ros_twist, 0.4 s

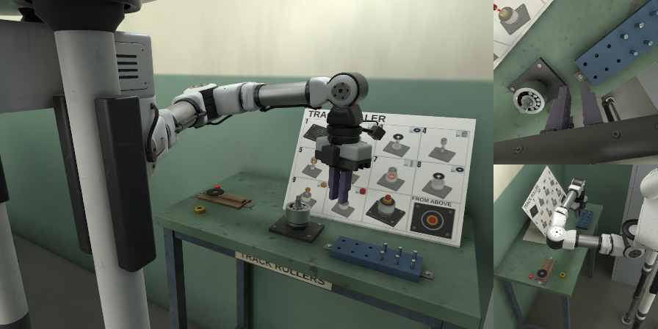R 586 -261 118, 0 0 -100, -44 -90 0, 15. Base. Camera -85 -439 387, 82 50 -29, 52 -85 0

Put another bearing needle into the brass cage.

twist: {linear: {x: -0.002, y: -0.200, z: -0.057}, angular: {x: 0.00, y: 0.00, z: 0.00}}
gripper: {position: 0.015}
cmd_vel: {linear: {x: 0.000, y: 0.000}, angular: {z: 0.000}}
